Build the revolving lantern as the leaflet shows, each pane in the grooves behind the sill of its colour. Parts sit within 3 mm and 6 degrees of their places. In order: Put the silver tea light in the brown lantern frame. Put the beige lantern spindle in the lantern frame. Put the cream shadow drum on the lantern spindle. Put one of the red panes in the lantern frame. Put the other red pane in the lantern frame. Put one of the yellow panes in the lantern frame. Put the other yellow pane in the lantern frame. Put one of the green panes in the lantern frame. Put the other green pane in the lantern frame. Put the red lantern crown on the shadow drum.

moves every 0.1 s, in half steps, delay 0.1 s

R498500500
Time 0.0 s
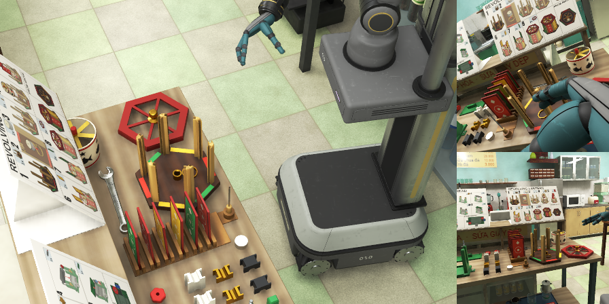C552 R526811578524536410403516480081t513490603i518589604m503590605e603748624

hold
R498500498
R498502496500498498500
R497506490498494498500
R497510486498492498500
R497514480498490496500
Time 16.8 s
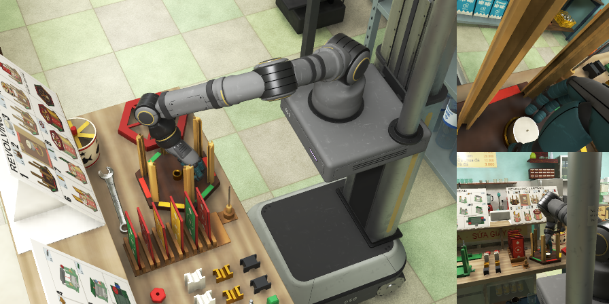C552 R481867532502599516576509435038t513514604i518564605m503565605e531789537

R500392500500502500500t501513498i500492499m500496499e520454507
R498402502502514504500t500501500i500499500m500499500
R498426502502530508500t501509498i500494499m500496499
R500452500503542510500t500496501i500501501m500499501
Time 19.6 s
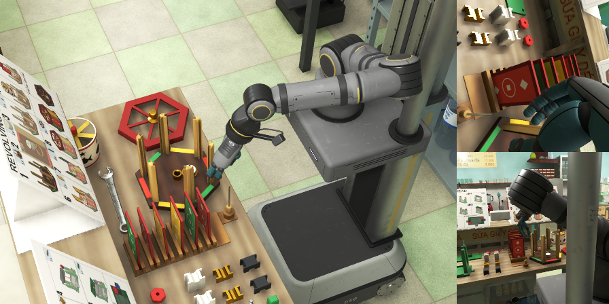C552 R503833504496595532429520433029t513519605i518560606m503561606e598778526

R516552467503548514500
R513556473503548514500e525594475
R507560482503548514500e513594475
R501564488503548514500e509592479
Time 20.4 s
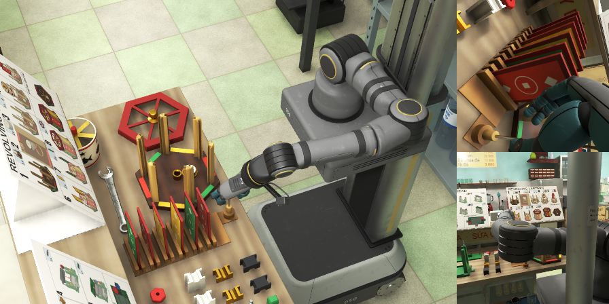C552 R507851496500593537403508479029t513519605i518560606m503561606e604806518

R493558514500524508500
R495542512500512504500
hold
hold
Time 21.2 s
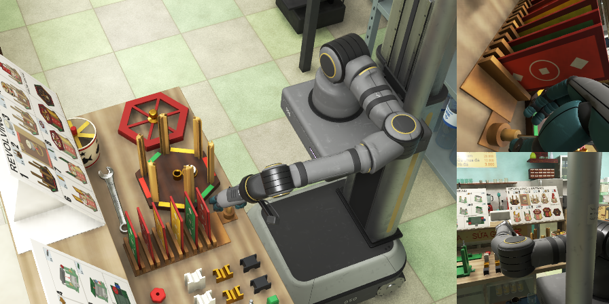C552 R506862499502593538400503496029t513519605i518560606m503561606e603815517

R501534516
R499534516
R499524512
hold
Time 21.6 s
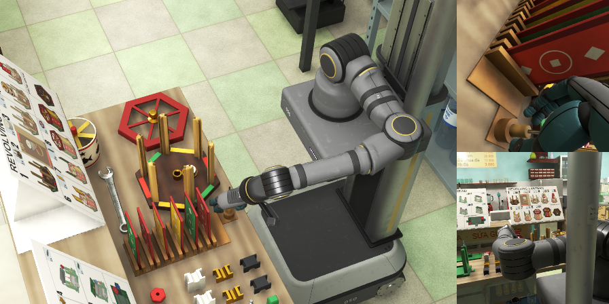C552 R506867501502593538400503496029t513519605i518560606m503561606e603817517

hold
R498502502t500504500i500496500m500497500
Rt500506500i500494500m500494500
Ri500494500
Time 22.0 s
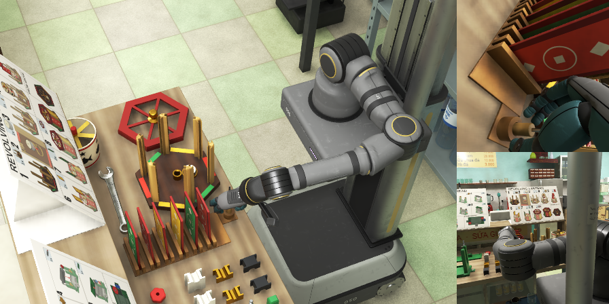C552 R506868501502593538400503496024t513521605i518557606m503558606e604817517

Rt500505500i500494500m500494500
Rt500504500i500494500m500494500
Rt500505500i500494500m500494500
Rt499505500i500493500m500494500
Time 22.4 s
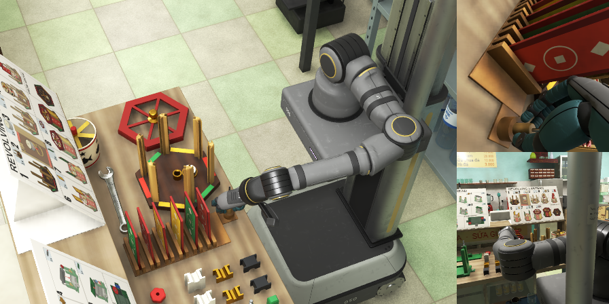C552 R506868501502593538400503496012t513527605i518550606m503551606e604817517

Rt499505500i500493500m500494500
Rt500502499i500497499m500499499
Rt501506498i499495498m500498499
Rt501507497m500498498
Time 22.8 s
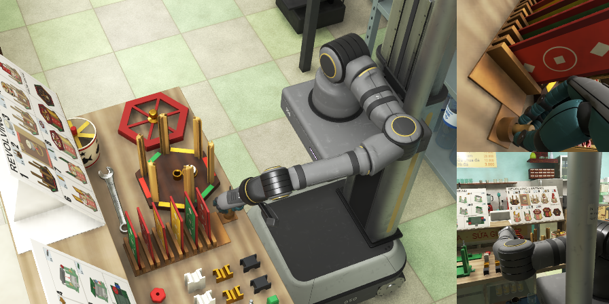C552 R506868501502593538400503496009t513527605i518548606m503549606e603817517

hold
Rt500505499m500498499
Ri500496498
hold
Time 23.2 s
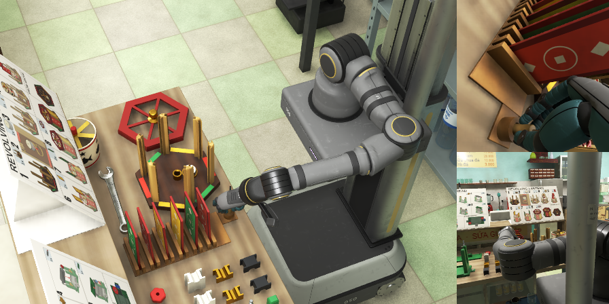C552 R506868501502593538400503496008t513528605i518548606m503549606e604817517

hold
R500476502i500497499
R498450504e502486500
R493418510
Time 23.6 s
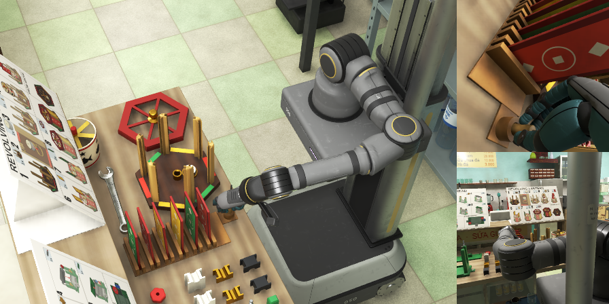C552 R506865501502593538400503496008t513528605i518548605m503549606e604816517

R485394517498500498500
R475378527498500496500
R466374536e472434494
R454376545498500496500t500505498e460436492
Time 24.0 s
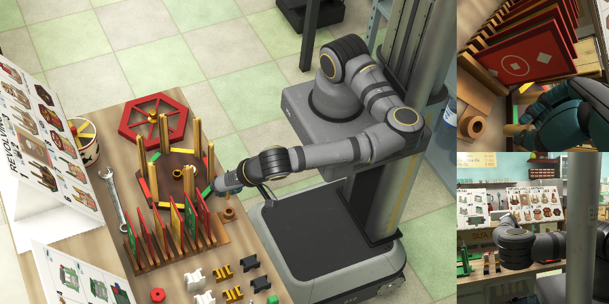C552 R504850504502593537400504496008t513528605i518548605m503549606e603810517

R443386553498502496500t500506498i499497499
R425410564496502494500i499496499
R410440573496500492500
R402484576496500492500
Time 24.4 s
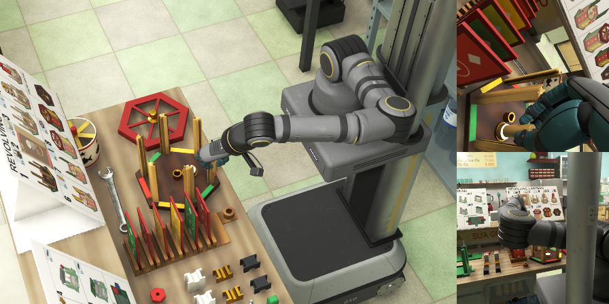C552 R493832513506594535400508496007t513528604i518548606m503549606e592797515

R400526574496500492500e405478493
R410564565496500492500e411498493
R419590557496500494500e418510495
R434606546494500494500e428518496
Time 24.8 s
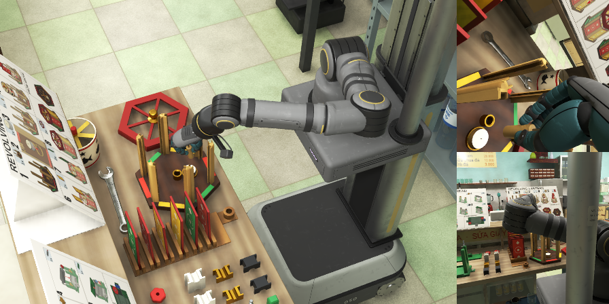C552 R478839523510594533401512496007t513528604i518547606m503549606e577794514

R450612535494500494500e438524497
R467598524496500494500
R481578515
R490548509498500498500
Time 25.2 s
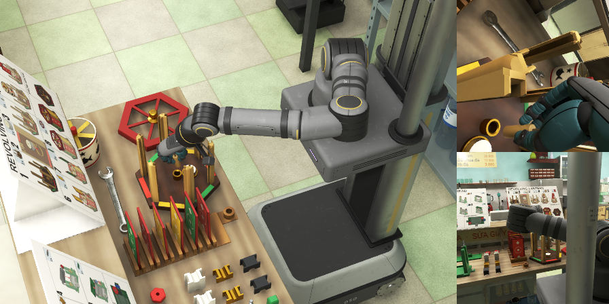C552 R472855528514594531401516496007t513528604i518547606m503549606e569798514

hold
Rt500504499i500497499
hold
hold
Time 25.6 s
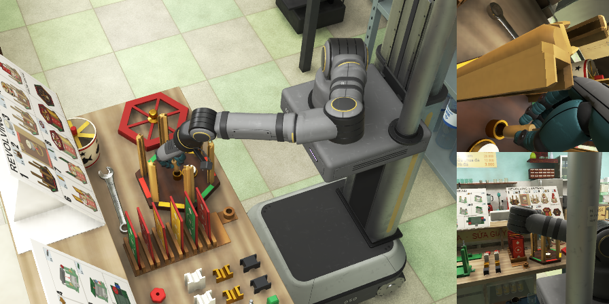C552 R472858528514594530401516496008t513528605i518547606m503549606e568798514

hold
R500506498
R500512496
R500516496
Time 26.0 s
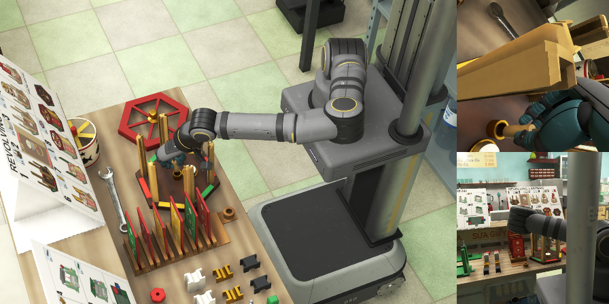C552 R472859528514594530401516496008t513528605i518547606m503549606e568799514

R498516498
R498514500
R500514500
R502514500
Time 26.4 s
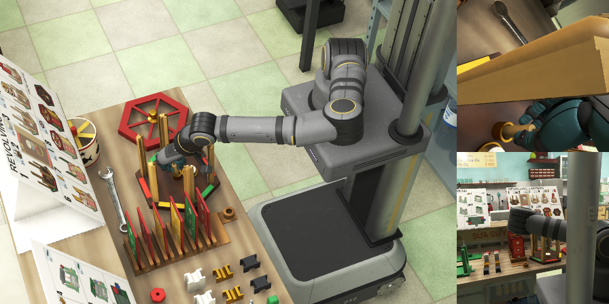C552 R472861527514594530401516496008t513528605i518547606m503549606e568800513

R502516502
R502516502
R504516502
hold
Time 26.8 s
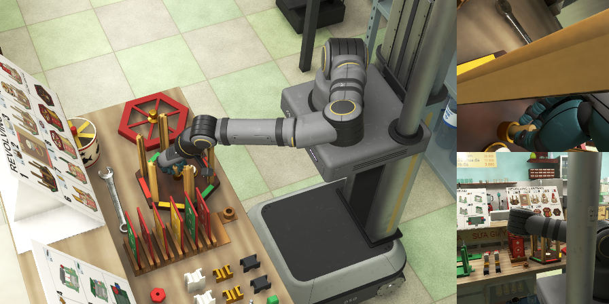C552 R472863527514594530401516496007t513528605i518547605m503549606e568800513

hold
hold
hold
Rt500502499i500499499m500499499
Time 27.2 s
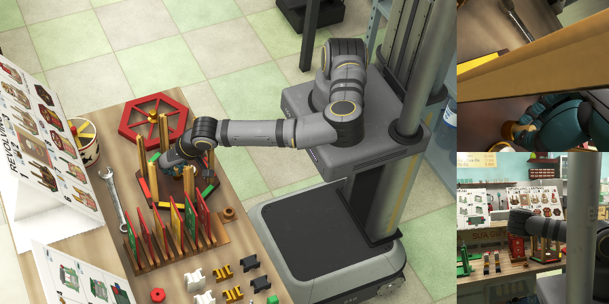C552 R472865527514594530401516496008t513528605i518547605m503549606e568801513

Rt499500500i500499500m500499500
Rt500499500i500501500m500501500
Rt500498500i500502500m500502500
Rt500498500i500503500m500503500
